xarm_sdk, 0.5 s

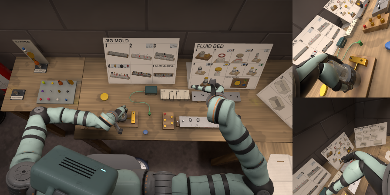R 382 -395 479, 62 50 -60, 32 -86 -39, 81, tips 13 -10 103, 18 89 104, 3 90 105. L 379 -41 77, 1 0 -100, -89 45 -1, 52, tips 12 -7 104, 21 -71 105, 4 -72 105. Base. Camera 43 -186 1187, 38 1 -93, 1 -100 0
right.set_servo_cartesian([382.5, -395.4, 478.5, -147.2, -44.2, -3.8])
right.set_gripper_position(850)
right.move_thumb(12.6, -10.3, 103.3)
right.move_index(17.8, 89.0, 104.3)
right.move_middle(3.4, 89.5, 105.3)
left.set_servo_cartesian([378.9, -41.2, 77.0, -179.5, 0.4, -116.9])
left.set_gripper_position(548)
left.move_thumb(12.4, -7.1, 104.3)
left.move_index(20.6, -71.0, 105.2)
left.move_middle(4.5, -72.3, 105.0)
base.move(0.0, 0.0, 0.0)

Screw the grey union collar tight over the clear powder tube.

right.set_servo_cartesian([382.8, -394.5, 478.7, -147.3, -44.1, -3.8])
left.set_servo_cartesian([376.5, -38.8, 76.0, -179.5, -0.1, -169.3])
left.set_gripper_position(392)
left.move_thumb(14.2, -30.5, 101.3)
left.move_index(19.5, -58.2, 104.1)
left.move_middle(5.3, -58.4, 102.9)
base.move(0.0, -0.1, 0.0)
